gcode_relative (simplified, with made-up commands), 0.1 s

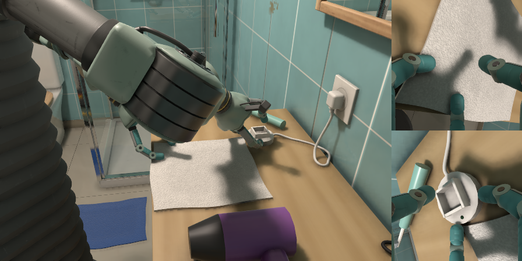R 522 -443 876, 66 -25 -71, -66 25 -71, 55, tips 0 -36 147, 31 18 146, -31 18 146. L 355 -302 868, 20 -68 -70, 19 -68 71, 55, tips 0 36 147, 31 -17 146, -31 -17 146. Camera -109 -752 1288, 67 53 -51, 61 -79 -2

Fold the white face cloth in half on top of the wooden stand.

T1 G91 G1 X0.0 Y0.0 Z0.0 A0.0 B0.0 C0.0 S55.1
T2 G91 G1 X0.2 Y-0.3 Z0.1 A0.0 B0.0 C0.0 S59.3
T2 M100 (index) -0.1 -1.1 0.7
T2 M100 (middle) -0.9 -2.1 1.0
